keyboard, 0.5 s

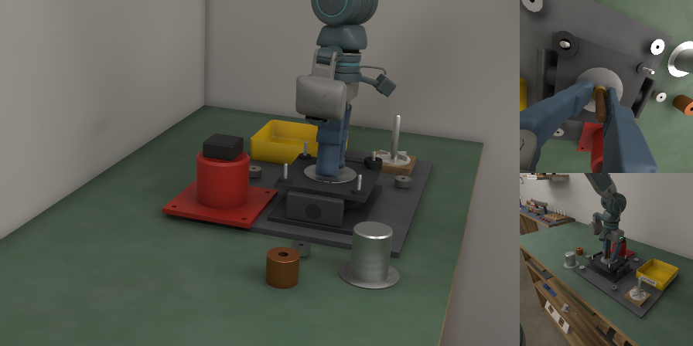R 119 413 1105, -4 99 -12, -31 -12 -94, 23. Camera 488, 1 36 93, 100 -4 0

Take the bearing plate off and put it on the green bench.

> d1 r21 x23
